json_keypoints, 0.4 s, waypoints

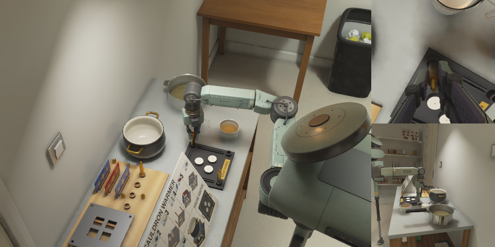R 686 -220 89, -1 -1 -100, -74 -68 1, 14. Base. Camera 46 905 1506, 36 -59 -72, -86 -51 -1
{"arm": {"points": [687.3, -219.2, 209.3, 698.9, -208.5, 89.1, 673.7, -231.6, 89.5]}, "base": [0.0, 0.0, 0.000]}

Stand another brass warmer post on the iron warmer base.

{"arm": {"points": [687.3, -219.4, 199.7, 696.9, -210.6, 79.5, 676.0, -229.8, 79.8]}, "base": [-0.1, -0.2, 0.000]}
